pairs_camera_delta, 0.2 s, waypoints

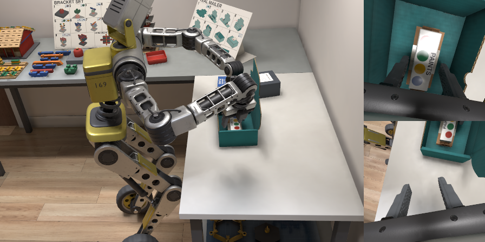R 176 2 1406, -8 54 84, 92 -28 27, 50. L 219 -13 1653, 7 92 39, -100 4 8, 56. Base. Camera 1017, -8 -81 -58

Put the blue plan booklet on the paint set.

R: position x=+0 y=+0 z=+0 | L: position x=-5 y=-33 z=-7 rotation rx=+0.0 ry=-0.1 rz=-0.1 | base forward=+0 left=+0 turn_left=+0.0
